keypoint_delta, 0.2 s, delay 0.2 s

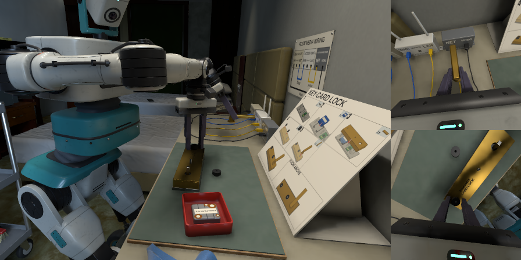R 7 288 738, 0 100 0, -94 0 -34, 36. L 185 240 1005, 57 82 -5, -9 0 -100, 21. Base. Camera 344, 1 30 95, 100 -4 0

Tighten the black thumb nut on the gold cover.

R500500500466500533534500465 L500500500501499510499499490 B500500500
